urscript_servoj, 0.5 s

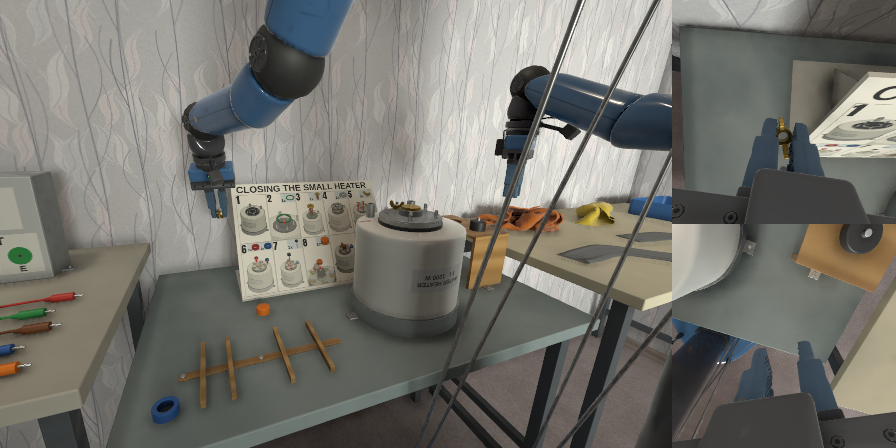R joints 5 -15 126 0 -112 -35, 332 -236 283, 0 0 -100, 51 -86 0, 26. L joints 21 31 53 12 -69 -31, 641 386 209, 30 -9 -95, -13 -99 5, 14. Torso joints 841. Base. Camera -169 406 394, 89 -37 -27, -38 -93 2
servoj([0.0796, -0.2582, 2.2049, -0.0007, -1.9463, -0.6094]) # right
rq_move(185) # right
servoj([0.3674, 0.5337, 0.9300, 0.2057, -1.2114, -0.5354]) # left
rq_move(216) # left
set_torso([0.841])
set_base([0.000, 0.000, 0.0000])

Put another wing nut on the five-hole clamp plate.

servoj([0.0815, -0.2589, 2.2062, 0.0000, -1.9464, -0.6111]) # right
servoj([0.1842, 0.2844, 1.5754, -0.0764, -1.5403, 0.2411]) # left
rq_move(235) # left
set_base([0.000, 0.000, -0.0001])
